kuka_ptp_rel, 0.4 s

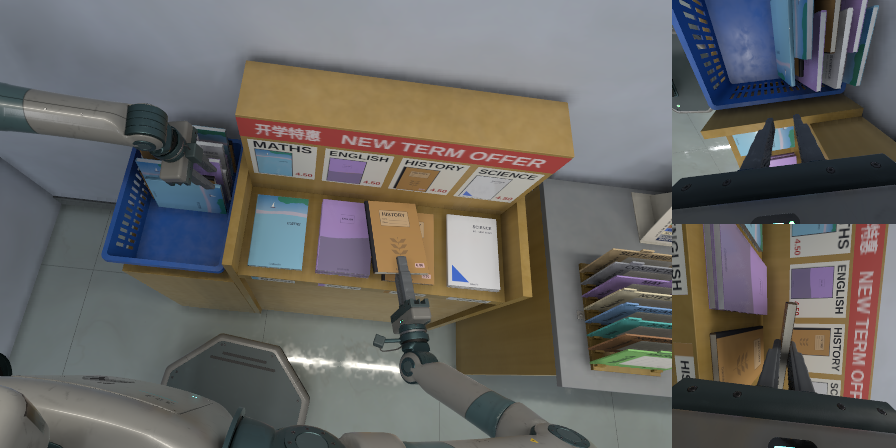R joints 26 71 -93 106 96 54 65, 506 -400 234, 94 28 -17, 21 -11 97, 12. L joints 85 36 -106 109 74 -59 -4, 587 109 309, 14 -22 -97, 98 18 10, 33. Torso joints 869. Base. Camera 194 -207 1248, 35 -1 -94, 21 -97 9

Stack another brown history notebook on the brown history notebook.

R: PTP_REL {A1 -0.83, A2 -2.87, A3 1.32, A4 -4.70, A5 7.39, A6 0.34, A7 -8.19}
R: GRIP(0.3)
L: PTP_REL {A1 -3.16, A2 -8.03, A3 -1.26, A4 -13.52, A5 4.85, A6 -7.08, A7 12.11}
SET_torso({t1 1.2})
